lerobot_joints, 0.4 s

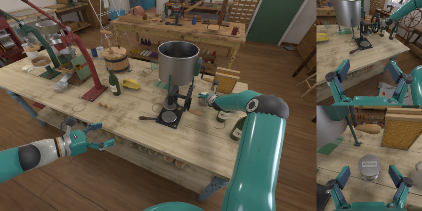R joints 34 40 89 9 -19 154, 636 -579 103, 75 -42 -52, -48 -88 0, 96. L joints 4 20 121 72 50 50, 479 46 243, 27 -89 -36, -94 -32 8, 96. Torso joints 499. Camera 136 -29 697, 65 -26 -72, -37 -93 0
{"right_j1.pos": 34.2, "right_j2.pos": 39.6, "right_j3.pos": 89.1, "right_j4.pos": 8.7, "right_j5.pos": -18.9, "right_j6.pos": 154.0, "right_grip.pos": 100, "left_j1.pos": 3.5, "left_j2.pos": 20.0, "left_j3.pos": 120.7, "left_j4.pos": 72.2, "left_j5.pos": 49.9, "left_j6.pos": 49.6, "left_grip.pos": 100, "t1.pos": 499.1}

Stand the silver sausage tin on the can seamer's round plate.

{"right_j1.pos": 35.5, "right_j2.pos": 49.0, "right_j3.pos": 79.8, "right_j4.pos": 4.9, "right_j5.pos": -18.9, "right_j6.pos": 157.2, "right_grip.pos": 100, "left_j1.pos": 3.5, "left_j2.pos": 20.0, "left_j3.pos": 120.6, "left_j4.pos": 72.2, "left_j5.pos": 49.9, "left_j6.pos": 49.6, "left_grip.pos": 100, "t1.pos": 499.1}
